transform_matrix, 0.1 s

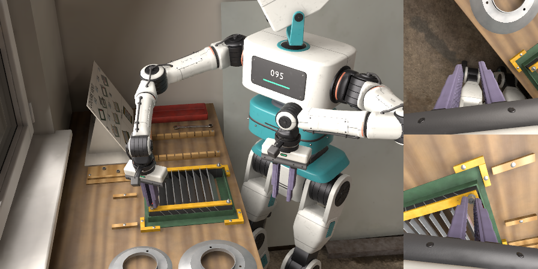R 504 -209 73, -19 -8 -98, 38 -93 1, 12. L 341 180 218, -1 0 -100, 30 -95 0, 31. Base. Camera 1353 814 1135, -62 -59 -52, -68 73 -1
right matrix: 0.905 0.380 -0.192 0.504 0.370 -0.925 -0.084 -0.209 -0.210 0.005 -0.978 0.073; gripper: 0.012
left matrix: 0.955 0.297 -0.005 0.341 0.297 -0.955 -0.004 0.180 -0.006 0.002 -1.000 0.218; gripper: 0.031
base: 0.000 0.000 0.000

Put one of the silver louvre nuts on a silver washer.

right matrix: 0.976 -0.067 -0.206 0.503 -0.067 -0.998 0.009 -0.207 -0.206 0.005 -0.978 0.073; gripper: 0.000
